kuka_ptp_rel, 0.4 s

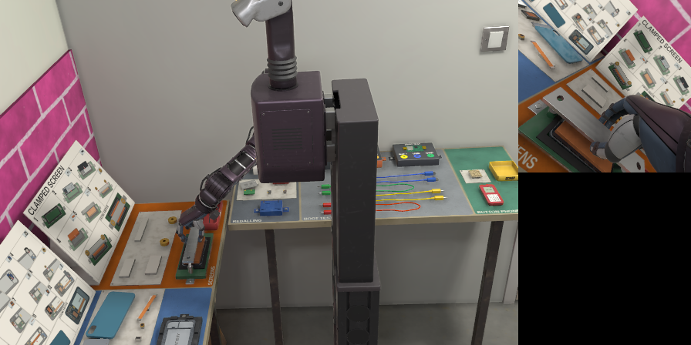R joints 8 44 -57 120 -5 -69 68, 354 -130 68, 0 0 -100, 100 0 0, 27, tips 13 19 104, 20 58 105, 5 59 105, -9 36 47, -18 35 42. Torso joints 837. Base. Camera 0 1174 1072, 9 -85 -51, -100 -6 -8

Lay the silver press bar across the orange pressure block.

PTP_REL {A1 0.07, A2 -0.02, A3 0.04, A4 -0.37, A5 0.10, A6 0.33, A7 -0.04}
GRIP(11.7)
